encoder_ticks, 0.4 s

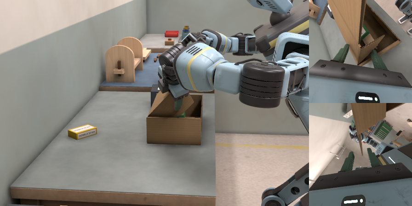R joints 100 60 -66 119 -22 39 63, 435 -84 245, -7 100 -3, -72 -7 -69, 40. L joints -49 109 86 117 120 -57 -103, 476 215 150, 14 -67 -73, -57 55 -62, 66. Torso joints 333. Base. Camera 264 1639 548, 18 -94 -28, -98 -18 -1
3182,2733,1302,3406,1803,2494,2767,40,1495,3293,3023,3379,3417,1403,878,66,333,0,0,2048

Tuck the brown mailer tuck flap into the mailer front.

3171,2725,1309,3409,1815,2486,2757,40,1495,3296,3022,3377,3417,1402,880,66,333,0,0,2048
